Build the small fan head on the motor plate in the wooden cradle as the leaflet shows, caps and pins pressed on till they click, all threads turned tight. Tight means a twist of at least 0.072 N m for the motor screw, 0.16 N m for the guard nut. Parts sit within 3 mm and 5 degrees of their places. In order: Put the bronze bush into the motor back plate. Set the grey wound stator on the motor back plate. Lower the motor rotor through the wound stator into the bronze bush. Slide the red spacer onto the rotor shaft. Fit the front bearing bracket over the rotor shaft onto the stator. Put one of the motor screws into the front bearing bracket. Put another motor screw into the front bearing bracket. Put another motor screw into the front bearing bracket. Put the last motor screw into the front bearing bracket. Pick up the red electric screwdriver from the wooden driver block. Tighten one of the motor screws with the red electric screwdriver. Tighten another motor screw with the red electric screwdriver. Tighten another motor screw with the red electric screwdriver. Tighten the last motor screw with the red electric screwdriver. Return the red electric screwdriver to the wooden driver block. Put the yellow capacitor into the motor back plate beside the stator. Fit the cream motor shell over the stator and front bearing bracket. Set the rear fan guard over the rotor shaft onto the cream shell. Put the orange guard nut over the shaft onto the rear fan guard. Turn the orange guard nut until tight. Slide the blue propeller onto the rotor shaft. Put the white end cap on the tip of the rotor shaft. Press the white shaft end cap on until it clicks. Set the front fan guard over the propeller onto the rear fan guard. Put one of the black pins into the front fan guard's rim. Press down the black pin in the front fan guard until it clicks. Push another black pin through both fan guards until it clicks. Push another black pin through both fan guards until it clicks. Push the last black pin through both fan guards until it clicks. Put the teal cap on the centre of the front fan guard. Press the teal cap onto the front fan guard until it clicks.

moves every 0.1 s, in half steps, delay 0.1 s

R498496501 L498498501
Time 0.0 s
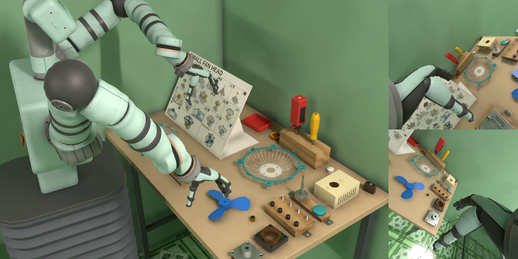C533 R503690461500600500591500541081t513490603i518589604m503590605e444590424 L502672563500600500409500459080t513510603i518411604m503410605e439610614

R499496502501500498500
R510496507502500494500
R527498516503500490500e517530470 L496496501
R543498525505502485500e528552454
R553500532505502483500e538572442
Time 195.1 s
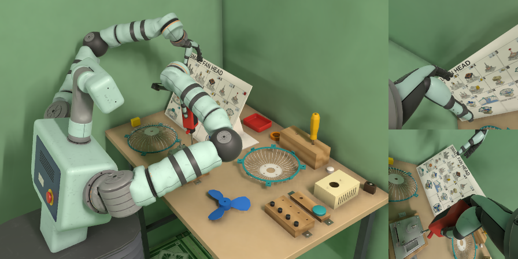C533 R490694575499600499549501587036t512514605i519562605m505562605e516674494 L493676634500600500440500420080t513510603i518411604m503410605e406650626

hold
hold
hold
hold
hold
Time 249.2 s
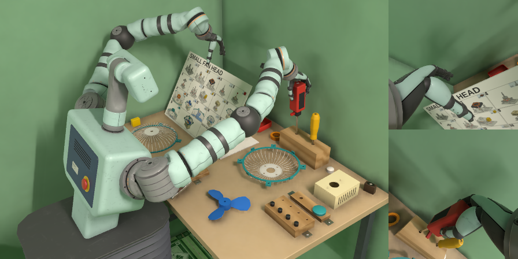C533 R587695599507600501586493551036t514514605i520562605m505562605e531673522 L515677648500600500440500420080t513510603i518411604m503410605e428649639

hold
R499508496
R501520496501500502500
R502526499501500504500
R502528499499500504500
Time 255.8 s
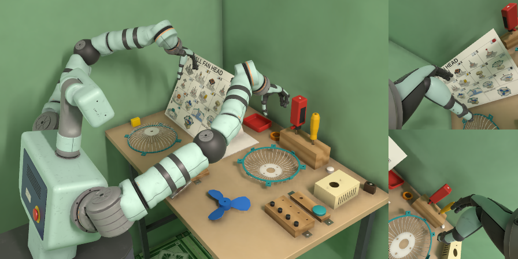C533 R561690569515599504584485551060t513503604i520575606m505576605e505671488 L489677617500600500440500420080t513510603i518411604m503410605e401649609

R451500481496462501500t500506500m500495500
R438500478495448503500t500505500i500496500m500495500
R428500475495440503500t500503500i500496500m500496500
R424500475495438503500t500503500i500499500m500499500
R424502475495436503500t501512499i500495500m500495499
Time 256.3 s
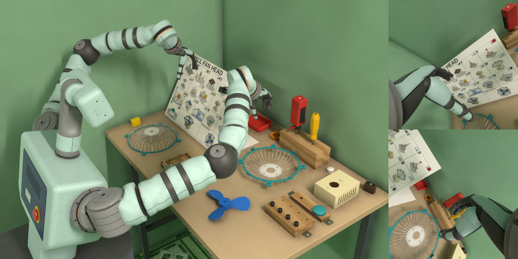C533 R546691564513599506555488583046t513511604i520569606m505569605e513675472 L489677617500600500440500420080t513510603i518411604m503410605e401650609

R424502475493436502500t500502500i500499500m500499500
R423504477493436502500t500498500i500499500
R423506477494438500500
R424508475493438496500
R424510475494436492500
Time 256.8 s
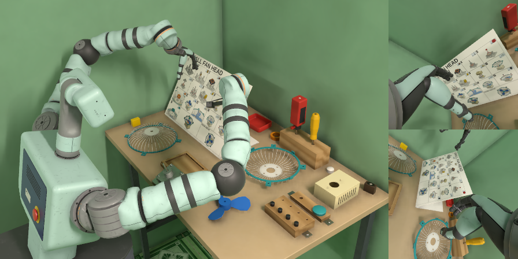C533 R527693558511599507505492600042t513513604i520568606m505567605e515680465 L489677617500600500440500420080t513510603i518411604m503410605e401650609

R423512477497438491500
R423514477497438491500
R423514477495438490500
R423516477495438490500
R422516475493438489500
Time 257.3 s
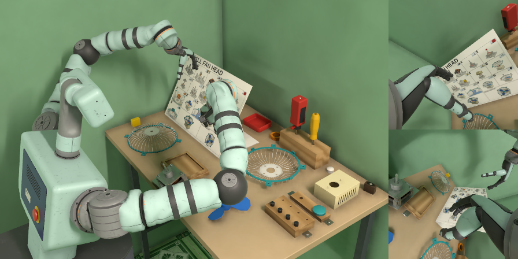C533 R505697552517598511444500583043t513512604i520568606m505567605e516686464 L489677617500600500440500420080t513510603i518411604m503410605e401650609

R422518475491438489500
R423522477491438487500
R423524477491438487500
R423524477489438486500
R421524477487438486500
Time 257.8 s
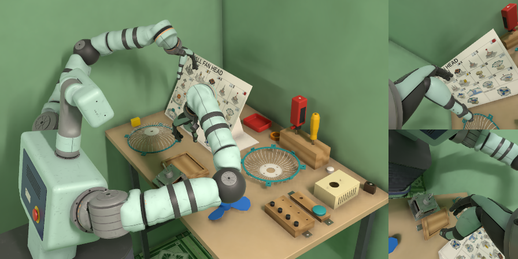C533 R484704546521596515408514538043t513512604i520568606m505567605e515688471 L489677617500600500440500420080t513510603i518411604m503410605e401650608

R421526477489440486500
R427526479491442487500
R444526484491452487500
R464524489495464490500
R483534495497480497500
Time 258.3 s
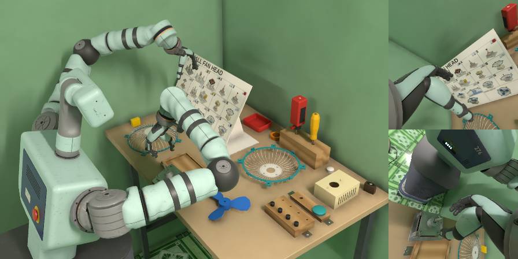C533 R467711541525595519404528490043t513512604i520568606m505567605e512687480 L488677617500600500440500420080t513510603i518411604m503410605e401650608

R498544501498494499500
R508548507
R512548508
R510540507
R507530504
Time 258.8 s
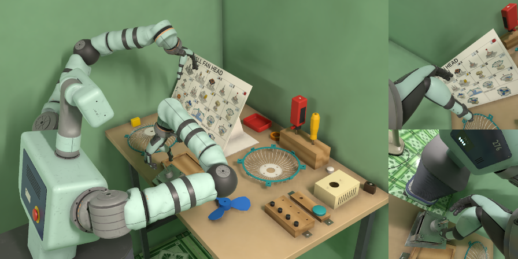C533 R467723543525595519406529481043t513512604i520568606m505567605e512696482 L489677617500600500440500420080t513510603i518411604m503410605e401650609

R504514501
R501502498
hold
hold
hold
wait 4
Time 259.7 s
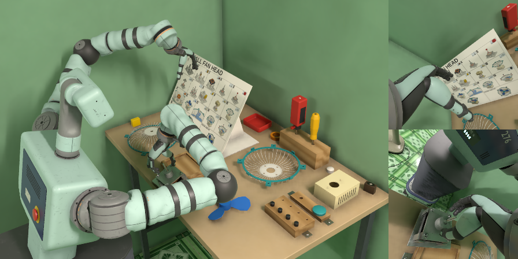C533 R468728543526595519406529481043t513512604i520568606m505567605e512699482 L488677617500600500440500420080t513510603i518411604m503410605e401650609

R500496500
hold
R500498500
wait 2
R502512501
R508528502
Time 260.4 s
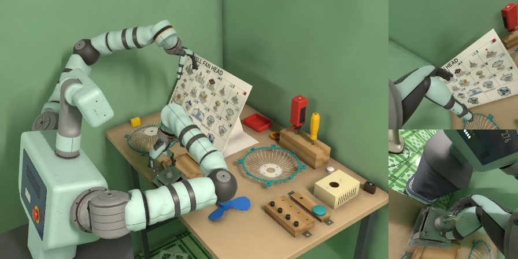C533 R469728544526595519406529481043t513512604i520568606m505567605e511700482 L488677617500600500440500420080t513510603i518411604m503410605e401650609

R508530502
R505524504
R502512501
R501502498
hold
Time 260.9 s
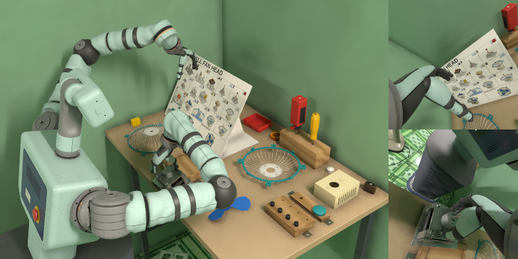C533 R470735545525595519406529481043t513512604i520568606m505567605e511705482 L488677617500600500440500420080t513510603i518411604m503410605e401650609

hold
Rt500503500i500497500m500497500
Rt500508500i500492500m500492500
Rt500512500i500488500m500488500
Rt500511500i500487500m500488500
Rt500510500i500494500m500493500
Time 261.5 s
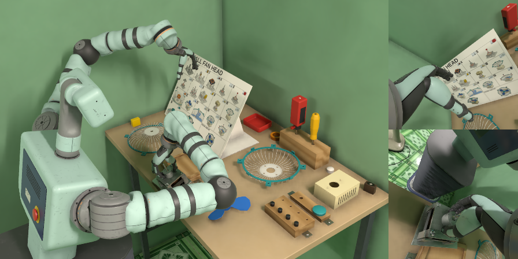C533 R470735545525595519406529481026t513520604i520559606m505559605e511705482 L488677617500600500440500420080t513510603i518411604m503410605e401650609

Rt500503499i499497499m500498499
Rt501515495i499492497m500493496
Rt503525490i498486495m499488494
Rt503527489i498484495m499486494
R499496498t503528489i497482494m499485494
hold
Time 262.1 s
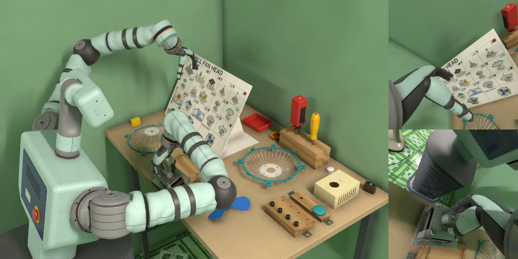C533 R470735545525595519406529481021t513523604i519557606m504555605e511705482 L488677617500600500440500420080t513510603i518411604m503410605e401650608

hold
Rt503528488
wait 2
R502490501497500503500
R505484504493500508500
R510480507490500514500
R514476508486500519500t502527489i498481494
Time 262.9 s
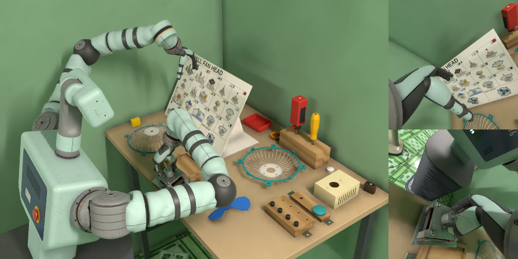C533 R471734546521597516405524480020t513524604i520558606m504556605e511704482 L489677617500600500440500420080t513510603i518411604m503410605e401650609

R516474509486500521500
R516474511486500521500
R514470510486500519500
R510474509490502514500
R507482511494514507500
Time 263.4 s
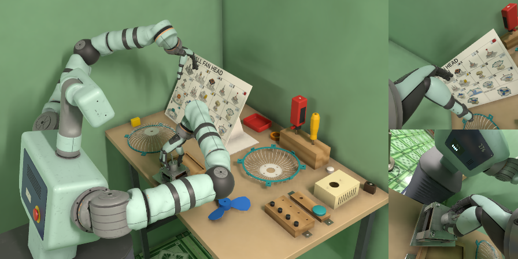C533 R476729549501600501402501478020t512523604i520557606m504555605e509699487 L489677617500600500440500420080t513510603i518411604m503410605e401649608

R504490516498526501500
R503490524500530500500
R503490532502532501500
R503490538502532499500
R506490543502532499500
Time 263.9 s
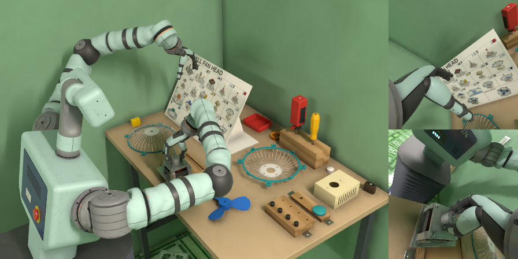C533 R477729556499600499400499503020t512523604i520557606m504555605e509700488 L489677617500600500440500420080t513510603i518411604m503410605e401649609

R505490545502532499500
R505490545501532498500
R506488543500532500500
R505488541502532501500
R502490534502532499500
